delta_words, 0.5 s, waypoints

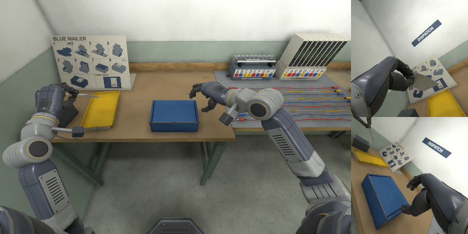R 91 380 417, -32 87 38, -58 -50 65, 52, tips 15 13 125, 24 81 125, 7 81 125, -10 40 66, -21 39 60. L -367 329 403, -10 53 84, 6 85 -52, 0, tips 15 -42 124, 24 -51 125, 6 -54 125, -10 -43 56, -22 -42 51. Base. Head 0 48. Camera 1406, 0 74 67, 100 0 0

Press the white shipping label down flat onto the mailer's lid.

R left 7 up 1 away 56 tipnear 3 ccw 9 tipright 3 close 1t500501500i500499500m500499499r500500500l500500500 L right 190 down 15 away 32 tipaway 2 ccw 4 tipleft 1t502485494i498508497m499508496r500500500l500500500 B500500500 E500499
